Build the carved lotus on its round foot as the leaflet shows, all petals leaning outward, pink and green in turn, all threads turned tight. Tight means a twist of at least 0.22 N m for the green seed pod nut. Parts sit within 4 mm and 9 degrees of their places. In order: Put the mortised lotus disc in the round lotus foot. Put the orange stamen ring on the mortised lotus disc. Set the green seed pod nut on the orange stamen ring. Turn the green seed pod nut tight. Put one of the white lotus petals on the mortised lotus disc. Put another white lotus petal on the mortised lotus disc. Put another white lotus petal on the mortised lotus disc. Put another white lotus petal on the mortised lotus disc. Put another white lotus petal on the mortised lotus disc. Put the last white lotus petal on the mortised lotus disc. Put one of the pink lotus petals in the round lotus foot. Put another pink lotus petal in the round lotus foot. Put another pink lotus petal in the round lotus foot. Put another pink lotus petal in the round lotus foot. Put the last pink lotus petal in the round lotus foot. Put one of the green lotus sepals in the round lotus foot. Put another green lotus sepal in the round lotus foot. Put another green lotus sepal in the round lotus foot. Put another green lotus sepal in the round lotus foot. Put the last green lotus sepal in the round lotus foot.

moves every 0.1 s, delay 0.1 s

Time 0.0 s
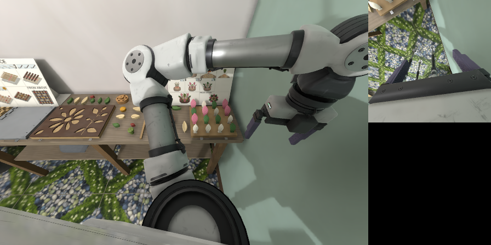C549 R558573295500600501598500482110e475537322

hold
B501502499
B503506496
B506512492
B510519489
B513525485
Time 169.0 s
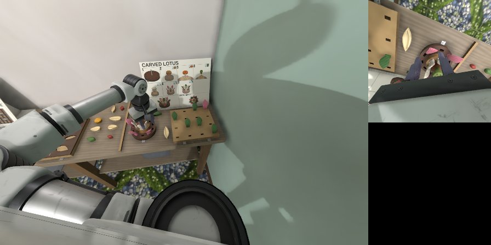C549 R456619348497600504417500443043e416553268

R540500528500552500500
R541500529500555500500
R543500529500556500500
R543500529501556500500
R543500529501556500500
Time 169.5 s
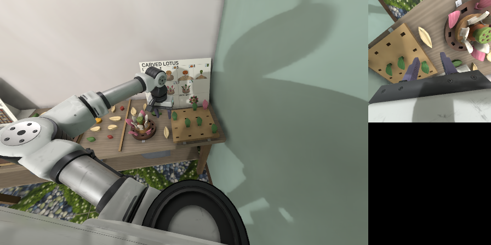C549 R477619362501600504406500535052e424558289

R542500530501556500500
R542500529501556500500
R542500529501556500500
R542500529500557500500
R542500529500557500500
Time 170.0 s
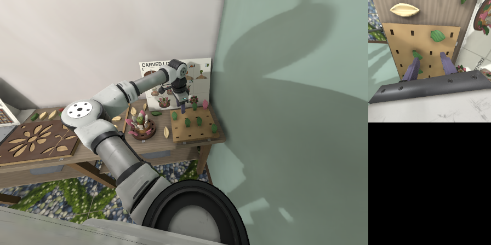C549 R497619376504600502470500595052e435563306

R542500529501556499500
R542499529501556499500
R542500529501556500500
R541502528501556501500
R540506528501555501500
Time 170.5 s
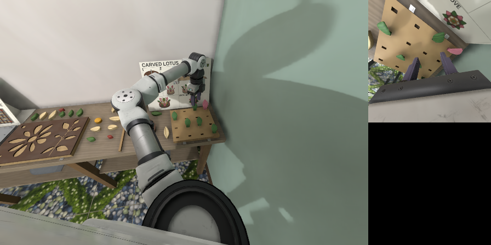C549 R521619392504600496572500569052e463567327

R533514524501547500500
R524526518501533500500
R512530511501519500500
R505523504
R500512501500502500500
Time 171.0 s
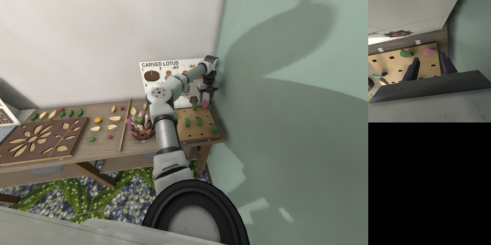C549 R534628401501600494599500515052e479572333

R500504500
R500501500
hold
hold
R499507500501500500500
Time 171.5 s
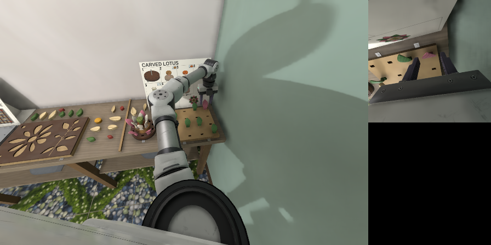C549 R534631401501600494599500513052e479573333

R499513500501500500483
R499512499
hold
hold
hold
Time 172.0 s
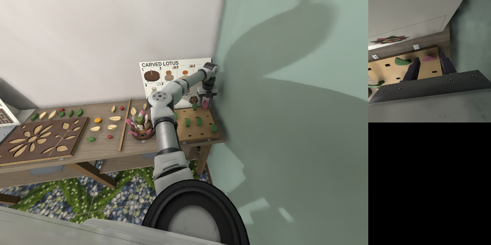C549 R534635401501600495599500513043e478575333

hold
R500500500501500500497
hold
hold
hold
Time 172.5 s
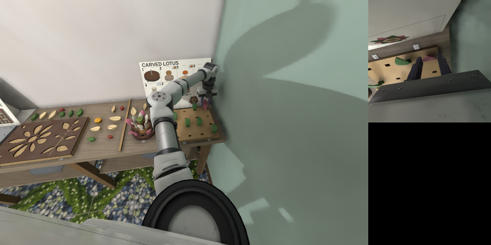C549 R534635401501600496599500513037e477575332

R500494501500500500496
R500487500500500500509
R500473500500499500500
R499463499499496500500
R493463496499485500500
R486472493499473500500
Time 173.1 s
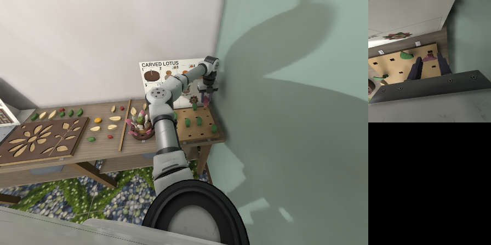C549 R534625401501600496599500515037e478570332

R478485490499458500500
R473495488499448499500
R470500487499443499500
R470500487499442499500
R470500487499442499500e466500482
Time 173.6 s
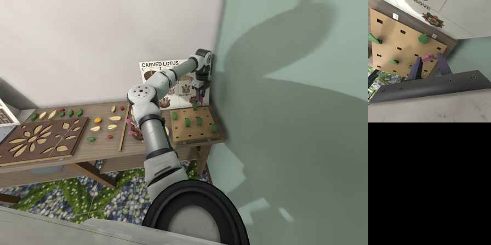C549 R522617396504600497561500579037e464565327

R470500487500442499500
R470500487500442499500
R469500487500441499500
R469500487500441499500
R469500487500442499500
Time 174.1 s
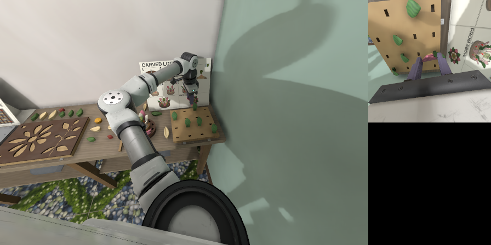C549 R505617389506600504452499588037e444563315

R469500487500442499500
R468500487500442500500
R468500487500442500500
R469501486500441500500
R469500486500441500500
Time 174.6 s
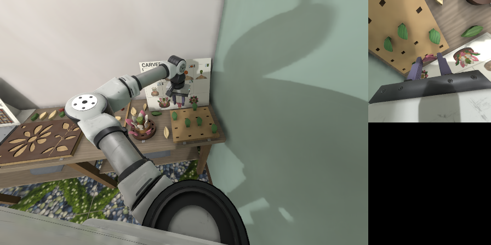C549 R489617382500600508400499503037e435556304

R469500486500442500500e489491483
R468500486500442500500
R468500485500442500500
R468499485500441501500
R469500485500442501500
